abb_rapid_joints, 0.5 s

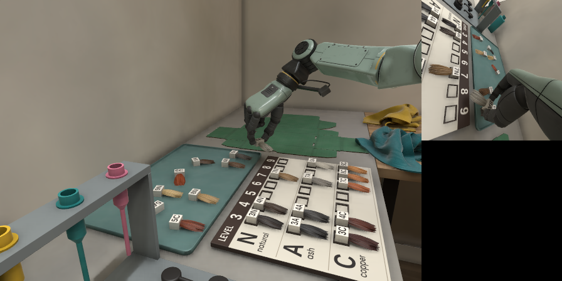R joints -33 13 82 38 -80 -97, 449 388 880, 25 16 -96, -54 84 0, 11, tips 19 36 148, 21 77 150, 8 54 76, -14 51 68. Torso joints 788. Base. Camera -369 423 1149, 94 12 -32, 12 -99 -3
MoveAbsJ [-33.2,13.0,81.7,37.7,-79.9,-97.3], vmax, fine, tool0;
g_MoveTo 10.8;
Set_thumb [19.4,35.7,148.4];
Set_index [20.5,77.0,150.2];
Set_middle [8.2,54.1,76.0];
Set_ring [-13.6,51.2,68.0];
Set_torso [787.6];
Set_base [0.0,0.0,0.0];

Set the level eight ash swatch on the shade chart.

MoveAbsJ [-27.7,8.7,86.8,40.6,-97.6,-117.1], vmax, fine, tool0;
g_MoveTo 0.0;
Set_thumb [20.6,50.7,144.1];
Set_index [22.5,62.2,145.4];
Set_middle [8.2,53.5,76.3];
Set_ring [-13.6,51.2,67.9];
